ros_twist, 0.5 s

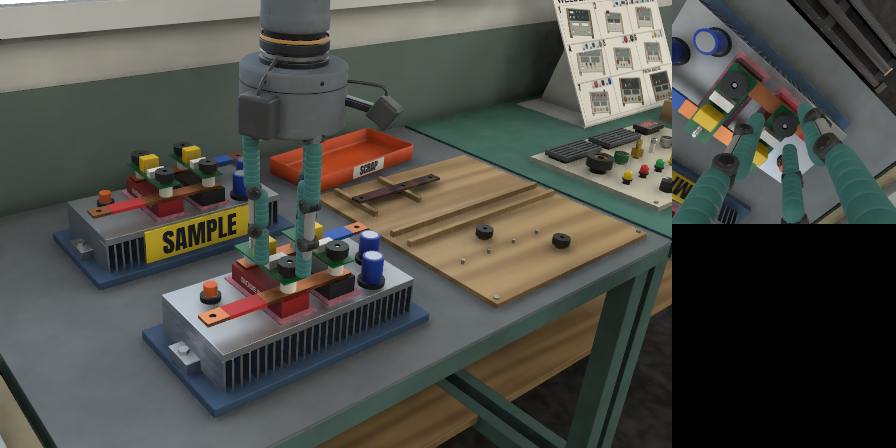R 442 -386 131, 0 1 -100, 9 100 1, 41. Camera 829 139 494, -58 -68 -45, -78 63 6

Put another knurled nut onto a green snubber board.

twist: {linear: {x: -0.138, y: -0.021, z: 0.048}, angular: {x: -0.01, y: 0.00, z: -0.33}}
gripper: {position: 0.041}
